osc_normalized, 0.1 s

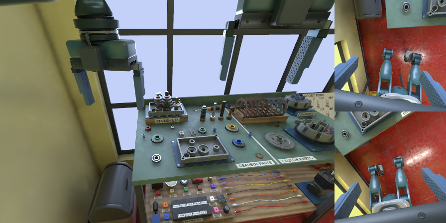R 403 -105 428, 0 0 -100, 0 -100 0, 110. L 377 178 363, 0 0 -100, 0 -100 0, 110. Base. Head 10 30. Camera 118 15 503, 85 14 -51, 17 -99 0

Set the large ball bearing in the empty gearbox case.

[0.000, 0.000, 0.000, 0.000, 0.000, 0.000, -1.00, 0.000, 0.000, 0.000, 0.000, 0.000, 0.000, -1.00, 0.073, -0.100, 0.055, 0.000, 0.000]
